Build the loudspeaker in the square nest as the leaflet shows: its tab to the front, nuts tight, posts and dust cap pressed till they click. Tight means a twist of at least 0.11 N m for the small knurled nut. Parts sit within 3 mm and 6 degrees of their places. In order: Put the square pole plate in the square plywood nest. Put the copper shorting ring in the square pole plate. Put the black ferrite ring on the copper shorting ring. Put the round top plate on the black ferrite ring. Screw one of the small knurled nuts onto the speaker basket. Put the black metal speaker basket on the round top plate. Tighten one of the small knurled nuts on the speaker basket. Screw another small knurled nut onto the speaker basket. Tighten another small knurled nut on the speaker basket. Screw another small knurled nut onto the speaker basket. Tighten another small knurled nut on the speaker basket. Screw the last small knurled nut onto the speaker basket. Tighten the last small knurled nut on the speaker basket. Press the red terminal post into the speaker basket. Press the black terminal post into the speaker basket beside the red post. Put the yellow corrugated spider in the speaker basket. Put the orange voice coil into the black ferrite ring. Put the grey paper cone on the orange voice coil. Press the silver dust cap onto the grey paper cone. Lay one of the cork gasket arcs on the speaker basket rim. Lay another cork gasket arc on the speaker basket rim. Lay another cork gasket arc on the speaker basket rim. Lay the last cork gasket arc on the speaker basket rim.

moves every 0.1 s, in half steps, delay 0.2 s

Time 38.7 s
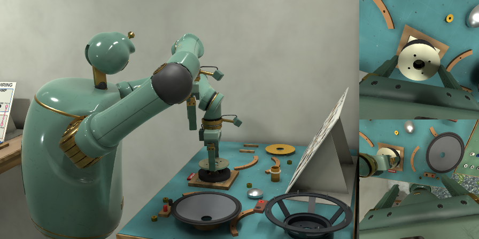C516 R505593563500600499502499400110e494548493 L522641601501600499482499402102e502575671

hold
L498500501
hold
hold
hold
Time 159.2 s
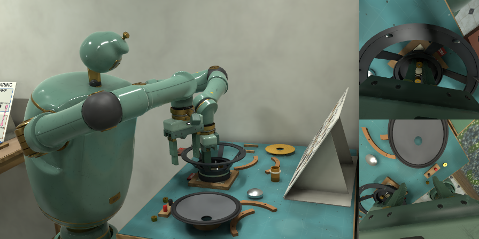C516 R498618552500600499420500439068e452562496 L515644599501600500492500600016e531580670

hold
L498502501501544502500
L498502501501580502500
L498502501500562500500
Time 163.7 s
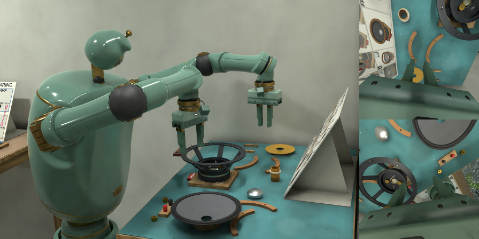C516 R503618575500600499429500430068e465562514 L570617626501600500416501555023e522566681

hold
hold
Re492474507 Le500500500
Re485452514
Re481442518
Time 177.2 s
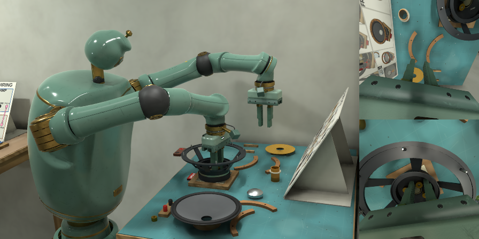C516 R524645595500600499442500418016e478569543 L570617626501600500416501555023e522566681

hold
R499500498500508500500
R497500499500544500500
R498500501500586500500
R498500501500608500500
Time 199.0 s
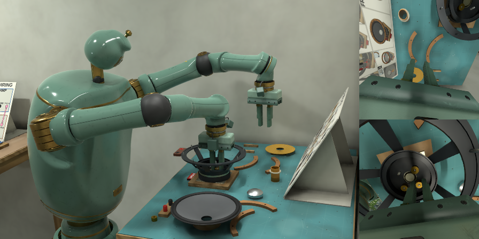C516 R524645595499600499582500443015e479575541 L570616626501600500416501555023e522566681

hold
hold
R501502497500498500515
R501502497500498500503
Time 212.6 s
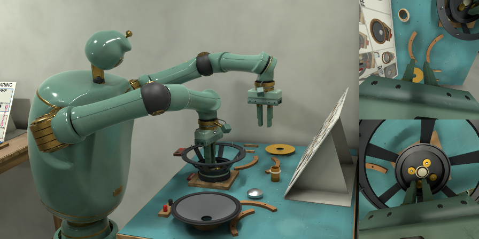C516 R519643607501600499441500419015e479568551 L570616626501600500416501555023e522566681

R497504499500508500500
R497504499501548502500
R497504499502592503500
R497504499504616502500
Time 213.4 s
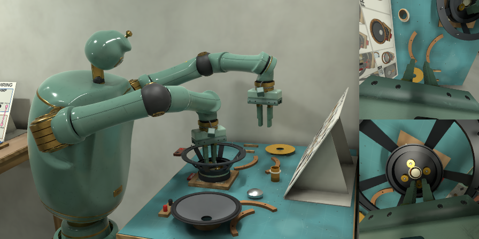C516 R518644607500600499400500492015e479569550 L570616626501600500416501555023e522566681

R498504501500620500500
R498504501500622500500
R498504501500620500500
R498504501500620500500
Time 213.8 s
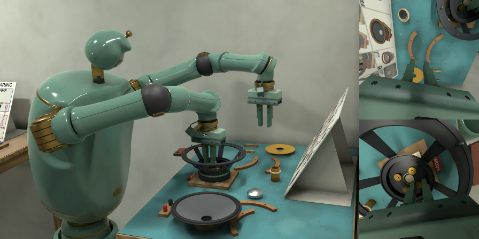C516 R518644607500600499438501578015e479569550 L570616626501600500416501555023e522566681

R498504501500622500500
R499504503500622500500
R501502502500622500500
R501502502500620500500
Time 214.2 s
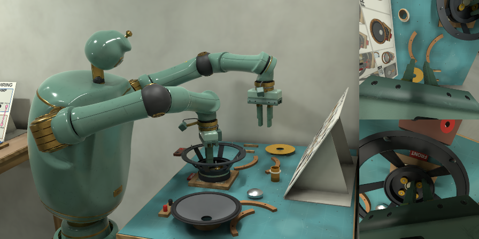C516 R518644607500600499509501600015e479570550 L570616626501600500416501555023e522566681

R500502500500622500500
R500502500500620500500
R502502499500620500500
R502502499500620500500
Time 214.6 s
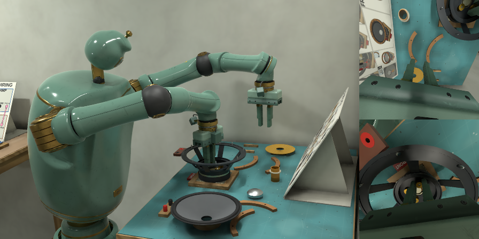C516 R518644607500600499583500556015e479571550 L570616626501600500416501555023e522566681

R502502499500620500500
R502502499500620500500
R501502497500610500500
R501502497500572500500
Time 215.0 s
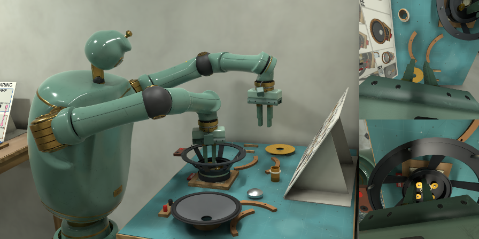C516 R518644608500600499596500473015e479571550 L570616626501600500416501555023e522566681

R499502498500528500500
hold
R499502498500500500500
hold
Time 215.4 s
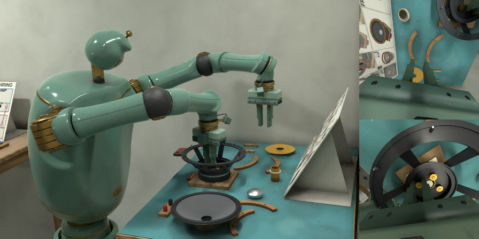C516 R519644607500600499576499435015e479572550 L570616626501600500416501555023e522566681

R499502498500500500514
R499502498500500500503
R499500498500498500500
R500488500500492500500
R500476500500480500500
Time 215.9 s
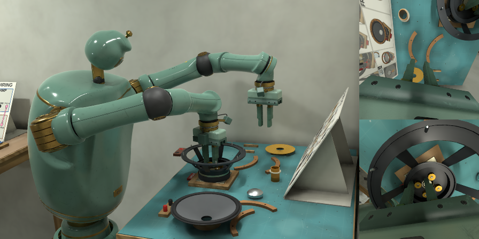C516 R519644607500600499576499435019e479572550 L570617626501600500416501555023e522566681

R497478499500444500500
R497488499500406500500
R498498501500388500500
R498502501500384500500
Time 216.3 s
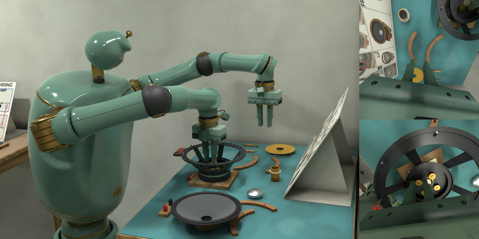C516 R518640607500600499595500469018e479569550 L570616626501600500416501555023e522566681

R497502499500382500500
R497500499500384500500
R498500501500382500500
R498502501500382500500
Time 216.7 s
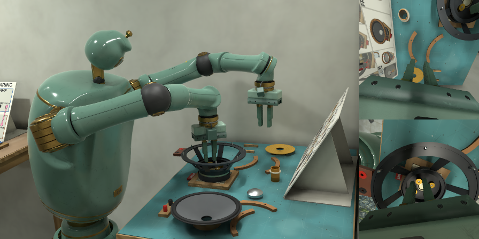C516 R518640607500600499586501550018e479568550 L570616626501600500416501555023e522566681

R497502499500382500500
R497500499502382499500
R497500499502382499500
R499502498500382500505
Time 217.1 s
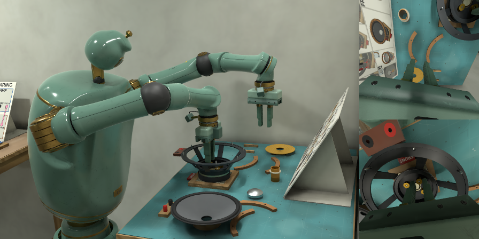C516 R518640607499600499529502596018e478568550 L570617626501600500416501555023e522566681

R499502498500382500500
R500502500500384500500
R500500500500382500500
R499500498500382500500
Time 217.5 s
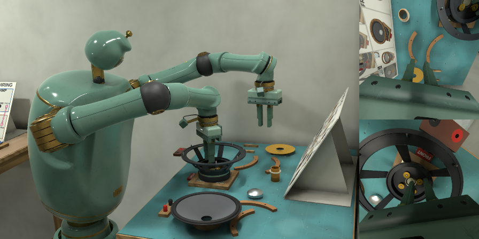C516 R518640607500600499447501585023e478567550 L570617626501600500416501555023e522566681

R499502498502382499500
R500502500502384499500
R498502501500384500500
R500502500500382500500
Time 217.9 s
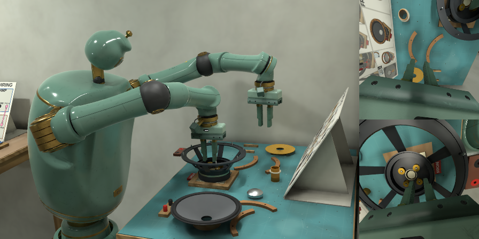C516 R518640607500600499401501515023e478567550 L570616626501600500416501555023e522566681

R500504500500384500500
R500508500500390500500
R498518501500424500500
R498524501500464500500
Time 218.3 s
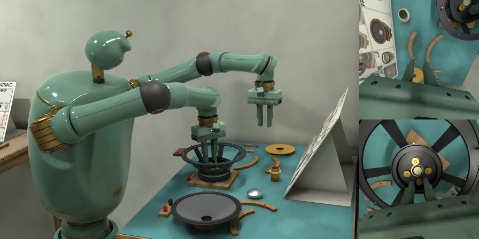C516 R518641607500600499429500429023e478567550 L570616626501600500416501555023e522566681

R498518501500488500500
R498508501500498500477
hold
hold
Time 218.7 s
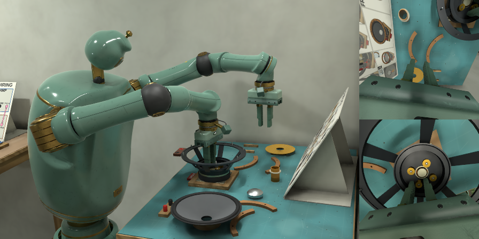C516 R519644607500600500443500418016e479569550 L570617626501600500416501555023e522566681

hold
R497502499500508500500
R497502499500548500500
R497502499498592501500
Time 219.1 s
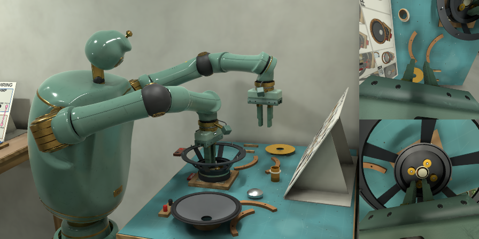C516 R519644607500600500440500420016e479569550 L570617626501600500416501555023e522566681

R497502499498616501500
R497502499500618500500
R497502499500618500500
R497502499500620500500
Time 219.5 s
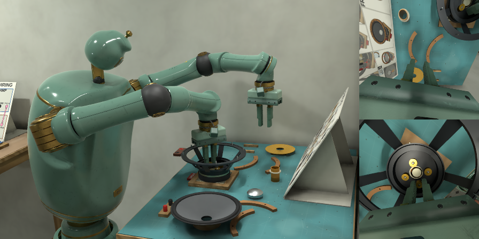C516 R518644607500600499402500482016e479570550 L570616626501600500416501555023e522566681

R498502501500622500500
R498502501500620500500
R498502501500618500500
R498502501500620500500
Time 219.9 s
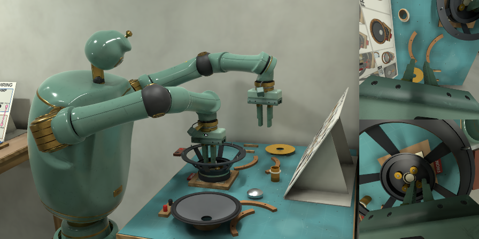C516 R518644607500600499423501563016e479570550 L570616626501600500416501555023e522566681

R500502500500620500500
R500502500500620500500
R500502500500620500500
R500502500500618500500
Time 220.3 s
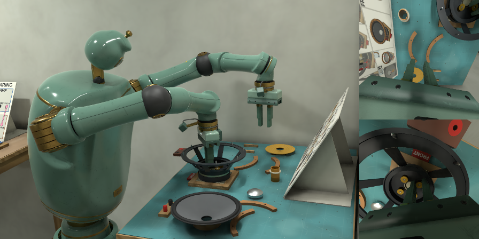C516 R518644607500600499510501599016e479570550 L570616626501600500416501555023e522566681

R502502499498618501500
R502502499498620501500
R502502499500622500500
R502502499500622500500
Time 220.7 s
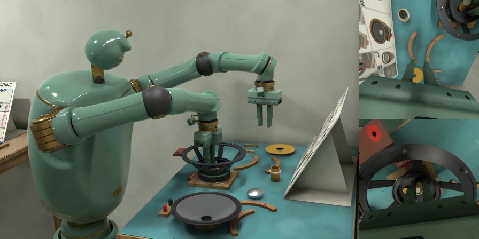C516 R518644608500600499576501566016e479571550 L570616626501600500416501555023e522566681

R501502497500620500500
R501502497498618501500
R501502497498618501500
R501502497500612500500
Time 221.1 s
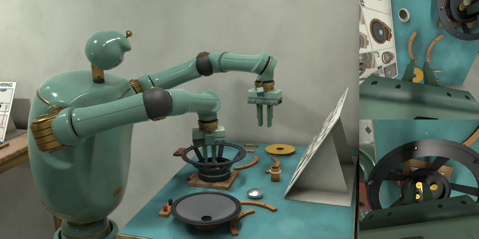C516 R518644608500600500599500484016e480572550 L570616626501600500416501555023e522566681

R501502497500572500500
hold
hold
hold
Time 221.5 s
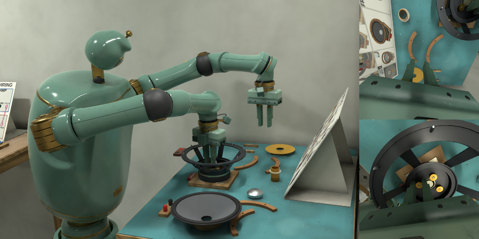C516 R518644608500600500576500436016e480573549 L570616626501600500416501555023e522566681

R499502498500500500515
R499502498500500500503
R496496500500496500500
R499482498500490500500
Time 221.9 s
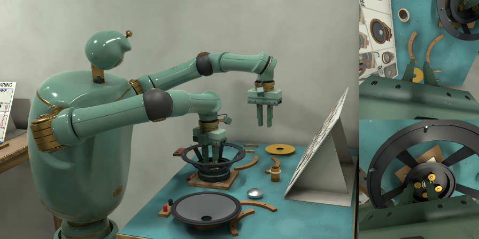C516 R518645607500600500576500435019e480573549 L570617626501600500416501555023e522566681

R500476500500464500500
R498482501500424500500
R497494502500394500500
R498500501500384500500
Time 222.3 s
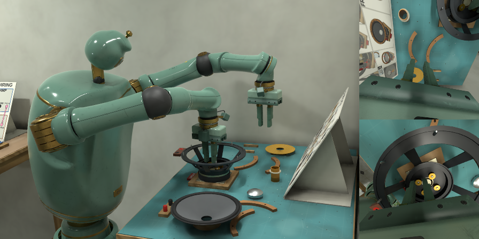C516 R518641607500600500591500459019e479570549 L570616626501600500416501555023e522566681

R497502499500382500500
R497502499500382500500
R497500499499384498500
R498500501499382498500
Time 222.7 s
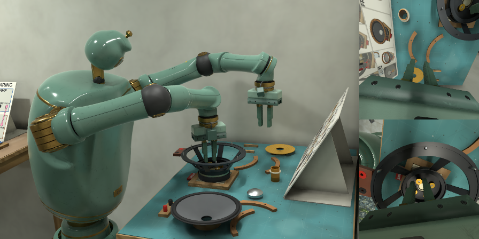C516 R518641607499600499591501541019e479569550 L570617626501600500416501555023e522566681

R497502499500384500500
R497502499500384500500
R499502498500382500500
R499502498500384500500
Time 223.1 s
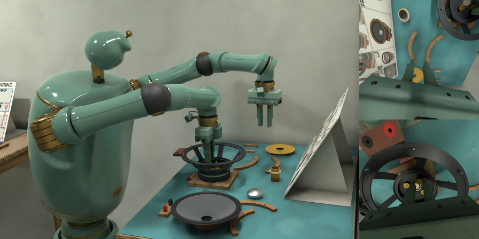C516 R518641607500600499529501596019e479568550 L570617626501600500416501555023e522566681

R498500501500382500504
R498500501500384500500
R500502500500382500500
R499502498500384500500
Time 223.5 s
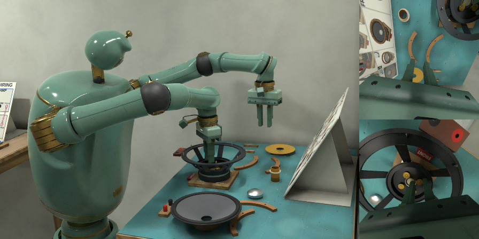C516 R518640607500600498447501585023e478568550 L570616626501600500416501555023e522566681

R499500498500384500500
R499500498500384500500
R500502500501382502500
R500502500501384502500
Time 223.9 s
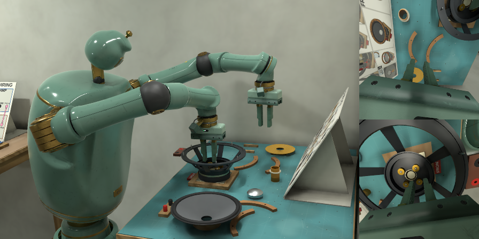C516 R518640607501600498401501516023e478567550 L570616626501600500416501555023e522566681

R500504500500384500500
R500504500500382500500
R498512501500404500500
R498524501500446500500
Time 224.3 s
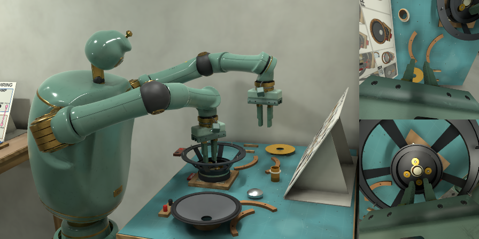C516 R518641607500600499430499429023e478567550 L570616626501600500416501555023e522566681

R500524500500478500500
R500512500
R498504501500500500477
hold
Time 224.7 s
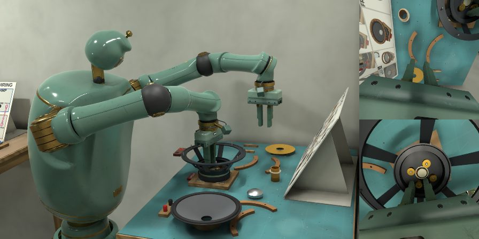C516 R518644607500600499442499418022e479570550 L570617626501600500416501555023e522566681

hold
hold
R497502499500526500500
R496502498500572500500
R496502498500606500500
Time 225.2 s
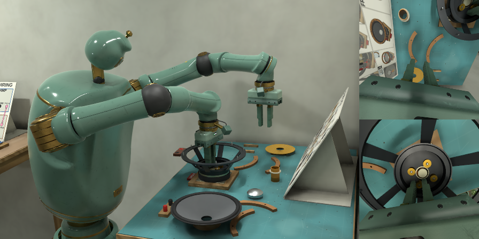C516 R519644607500600499437499422016e479570550 L570617626501600500416501555023e522566681

R497502499500618500500
R497502499500620500500
R497502499500620500500
R497502499500620500500
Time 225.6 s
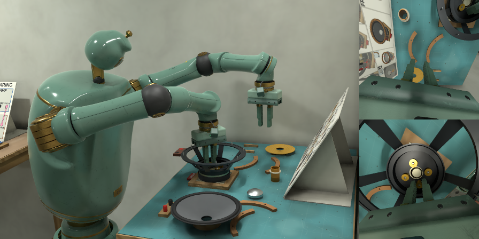C516 R518645607500600499400500492016e479570550 L570616626501600500416501555023e522566681

R498502501500620500500
R498502501500620500500
R498502501500620500500
R500502500500620500500
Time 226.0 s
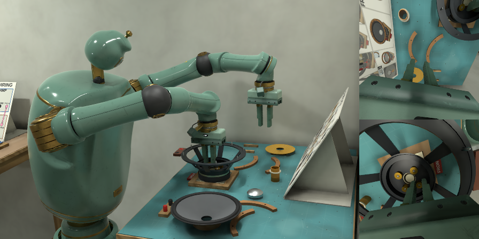C516 R518645607500600499422501563016e479570550 L570616626501600500416501555023e522566681

R500502500498618501500
R500502500498620501500
R502502499499622498500
R502502499499622498500
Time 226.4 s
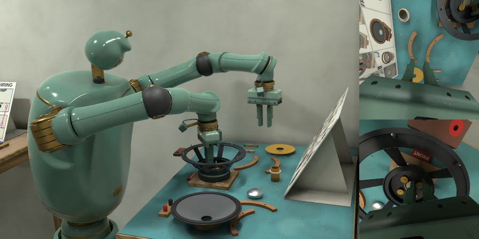C516 R518645607499600499498501600016e479571550 L570616626501600500416501555023e522566681

R502502499500620500500
R502502499500620500500
R502502499498620501500
R501502497498622501500
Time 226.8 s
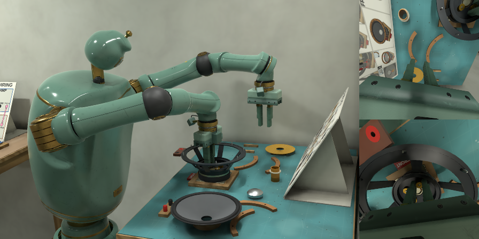C516 R518645608500600500576501565015e479572550 L570616626501600500416501555023e522566681

R501502497498620501500
R501502497500620500500
R501502497500620500500
R500502496498594501500
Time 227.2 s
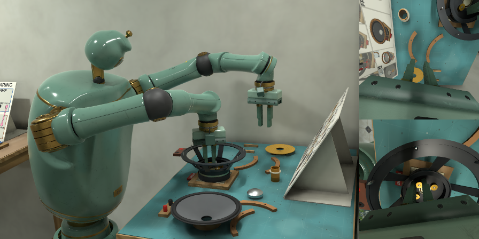C516 R518645608500600500599500484015e480573549 L570616626501600500416501555023e522566681

R500502496498548501500
hold
hold
hold
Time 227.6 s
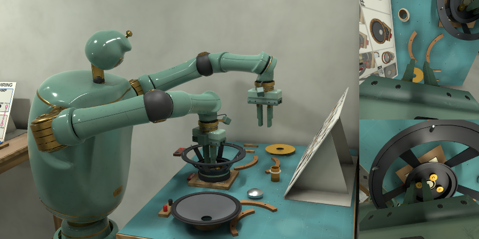C516 R518645608500600499576500435015e480574549 L570616626501600500416501555023e522566681

R498502497500500500514
R498502497500500500503
R496496500500496500500
R500482500498490501500
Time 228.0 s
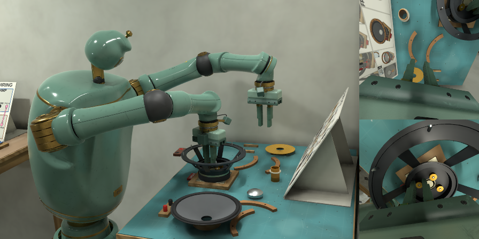C516 R518645607500600500576500435019e480574549 L570617626501600500416501555023e522566681

R500476500500464500500
R498484501500422500500
R497492499500394500500
R498500501500384500500
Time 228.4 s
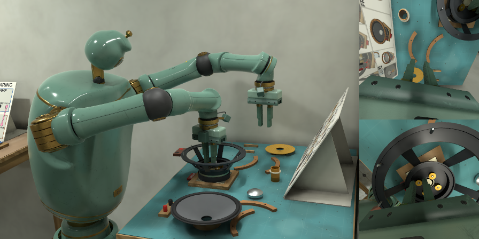C516 R518641607500600500587500450018e479571549 L570616626501600500416501555023e522566681

R498502501500382500500
R498502501500382500500
R497500499500382500500
R497500499502382499500
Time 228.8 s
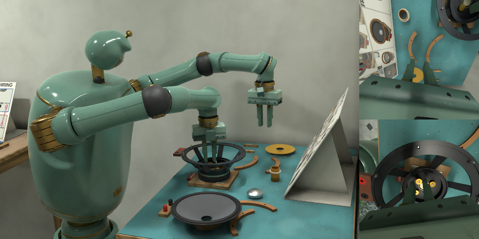C516 R518641607499600499591501541018e479570550 L570617626501600500416501555023e522566681

R497502499502382499500
R497502499500384500500
R497502499500384500500
R499500498500384500500
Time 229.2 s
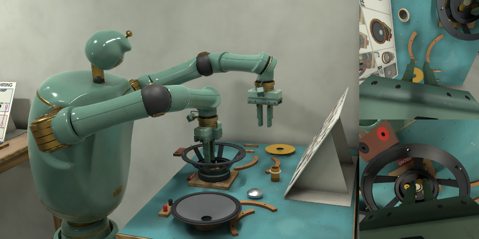C516 R518641607499600499529501596018e479569550 L570616626501600500416501555023e522566681

R499500498502384499505
R500502500502382499500
R500502500500382500500
R500500500500382500500
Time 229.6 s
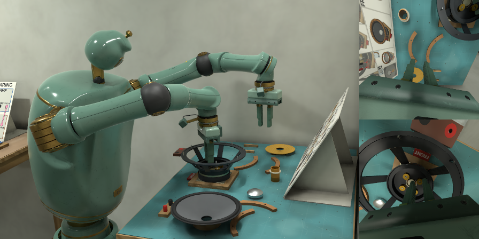C516 R518641607500600499447501585023e479568550 L570616626501600500416501555023e522566681

R500500500500384500500
R499502498502384499500
R499502498502382499500
R500502500500382500500
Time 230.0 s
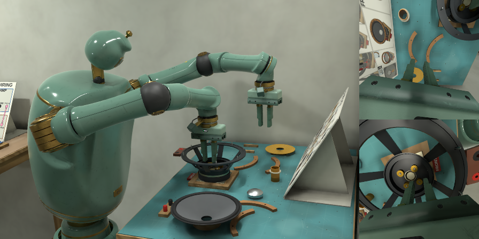C516 R518641607500600499404500526023e478568550 L570616626501600500416501555023e522566681

R500502500500382500500
R498504501500382500500
R498512501500404500500
R498524501500446500500
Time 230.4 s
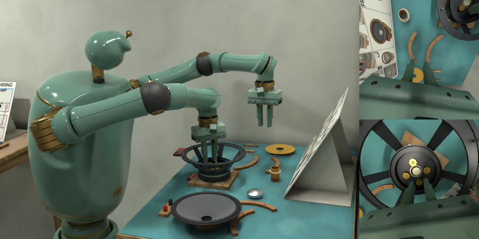C516 R518641607500600499417500444023e478568550 L570616626501600500416501555023e522566681

R500524500500478500500
hold
R498504501500500500477
hold
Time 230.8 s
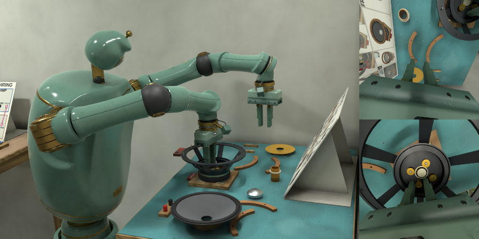C516 R518645607500600499442499418023e479570550 L570617626501600500416501555023e522566681

hold
hold
R496502498500526500500
R496502498500572500500
